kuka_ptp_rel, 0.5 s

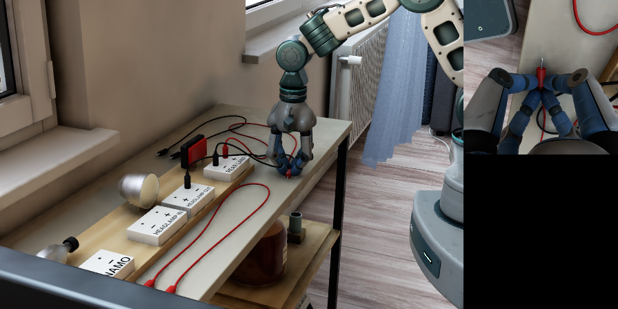R joints 107 -88 25 103 0 51 36, 383 -284 17, 1 0 -100, 58 -81 0, 12, tips 0 -19 157, 18 0 157, 0 13 155, -12 0 155. Torso joints 437. Base. Camera 517 1042 576, 0 -93 -37, -100 0 0

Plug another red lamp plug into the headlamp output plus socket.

PTP_REL {A1 -1.43, A2 0.38, A3 -4.39, A4 -0.78, A5 -0.13, A6 5.11, A7 2.67}
GRIP(0.0)
